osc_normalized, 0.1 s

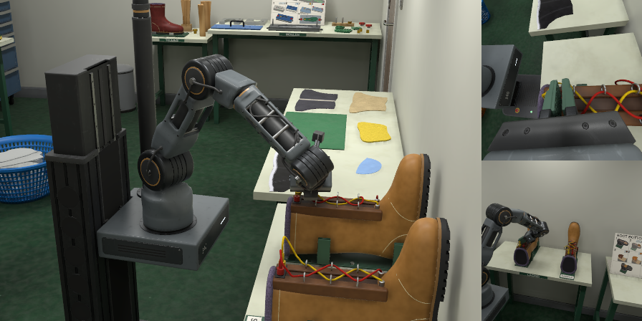R 457 -49 181, -14 79 -59, 98 19 3, 6. Base. Camera 668 -1458 799, -25 90 -36, 96 26 0

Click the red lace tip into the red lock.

[0.001, -0.056, 0.049, -0.051, -0.065, 0.059, 1.00, 0.000, 0.000, 0.000]
